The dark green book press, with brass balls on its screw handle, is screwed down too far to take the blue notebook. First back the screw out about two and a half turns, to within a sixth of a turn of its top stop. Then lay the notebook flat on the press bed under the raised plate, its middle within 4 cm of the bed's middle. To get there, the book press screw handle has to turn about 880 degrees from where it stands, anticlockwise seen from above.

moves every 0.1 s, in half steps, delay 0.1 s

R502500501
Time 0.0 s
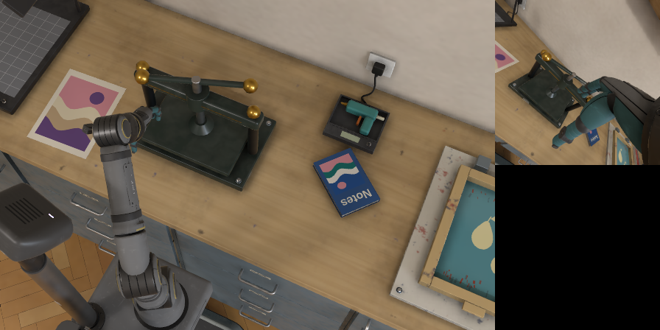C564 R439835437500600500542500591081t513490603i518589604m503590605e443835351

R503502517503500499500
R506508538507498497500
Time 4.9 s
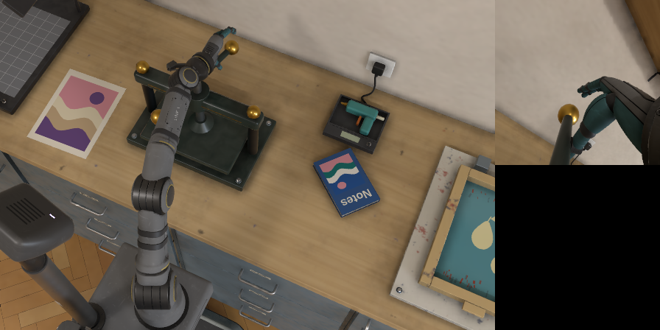C564 R475869528530580552538440570081t493492600i518589604m503590605e443852406

R292502434495462504500t518508506
R333506368491472506500t520499504
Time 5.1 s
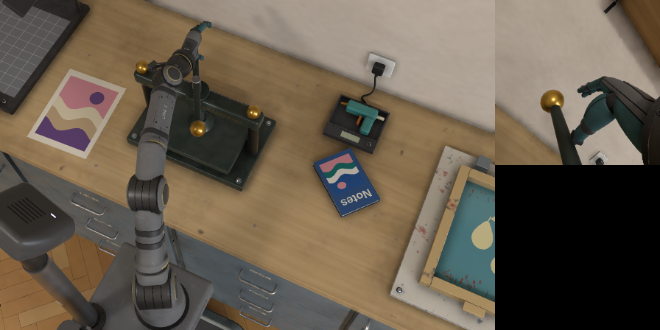C564 R459868526523580555529440575072t496505604i518589604m503590605e438848401

R410508318488490507500t521491502
R490510294487506508500t519484499
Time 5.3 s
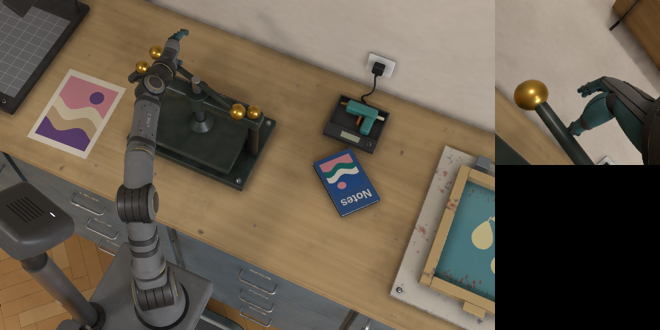C564 R448868514519582554525442578066t507511607i518589604m503590605e436840389

R578510307487524508500t518477496
R648512339488538507500t512472494
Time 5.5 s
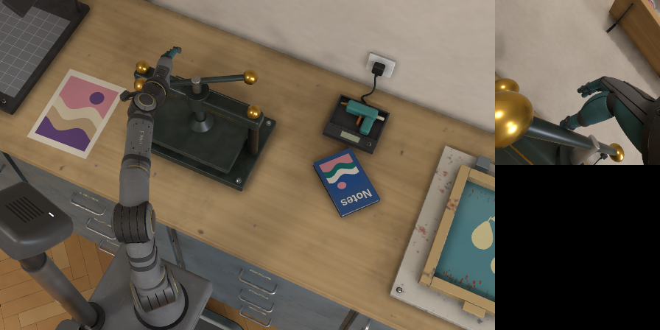C564 R453868495520584551532445578069t526508607i518589604m503590605e440835375

R699512406493546503500t503470492
R724510473497548501500t493473492
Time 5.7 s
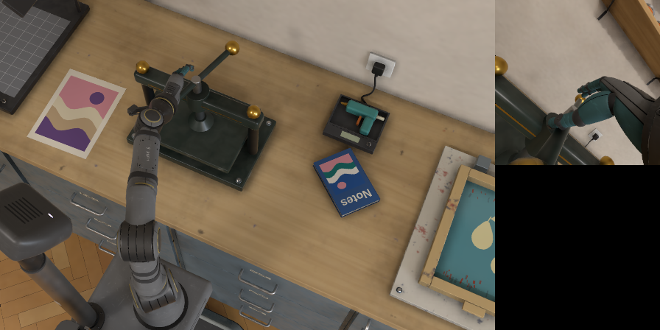C564 R463869489524585548539447575081t534495603i518589604m503590605e443834367

R710504556502542497500t486481494
R676502622507530493500t483490498
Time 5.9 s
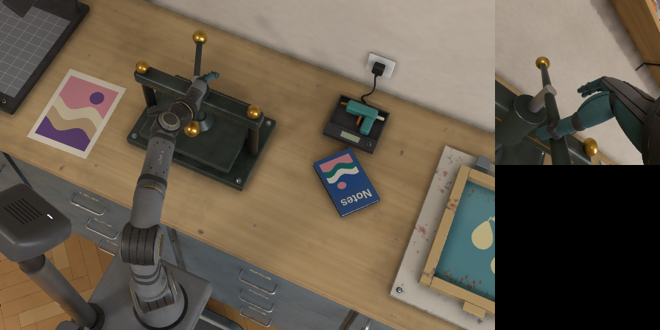C564 R483869491530585543550447569081t531474595i518589604m503590605e443835372

R607500679511514488500t482501502
R531504710513496487500t487507504
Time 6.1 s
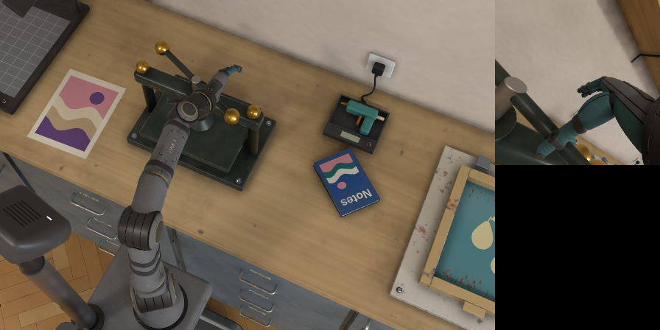C564 R491868500533584543552445566081t520475597i518589604m503590605e442839387

R439506704514480490500t492509504
R367506668513466492500t496511505
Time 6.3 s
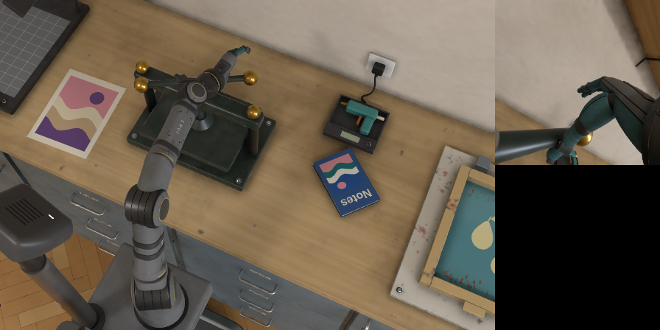C564 R490868517534582546548442566081t509477597i518589604m503590605e443847400

R311504605509458497500t501512505
R282504540504454501500t508513506
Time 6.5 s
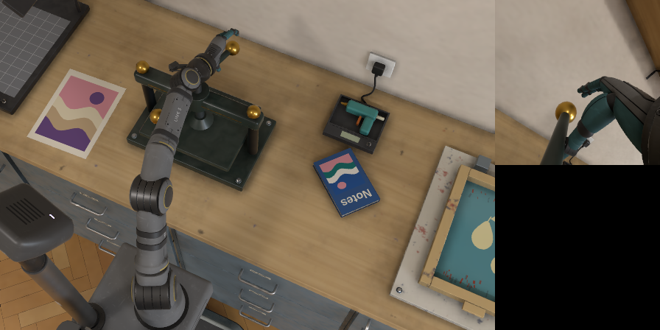C564 R474868528529580553537440571081t498487599i518589604m503590605e442852406

R285504458498458503500t513511506
R314506389494468506500t517506504
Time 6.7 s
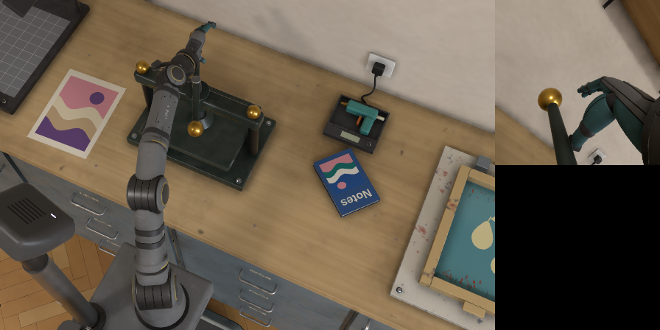C564 R461868527523580555530440574080t499497603i518589604m503590605e438849403

R386508331488486507500t518499502
R465512299487502508500t518491500
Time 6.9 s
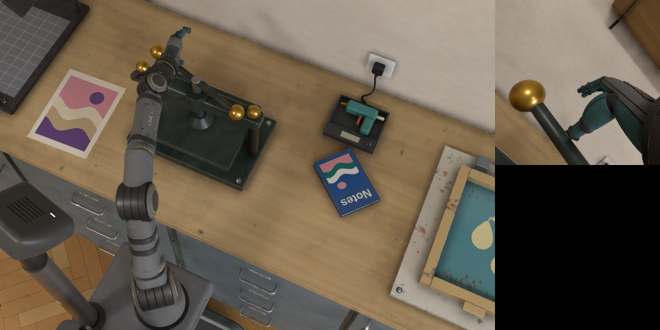C564 R449868516519582555525442578069t506508606i518589604m503590605e435841391

R557514302487520508500t517484498
R629514327488534507500t512479496
